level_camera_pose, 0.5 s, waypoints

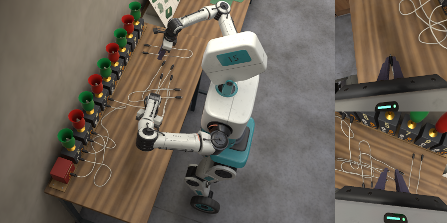R 13 1626 1292, -27 96 3, 12 0 99, 27. L -66 1758 830, -20 88 -42, -91 0 41, 12. Base. Camera 1804, 3 87 50, 100 -3 0
R503907573473596503512500599027 L484939457480588458409500541012 B500500500

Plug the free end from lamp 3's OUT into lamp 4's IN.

L466924465459588477450500587000
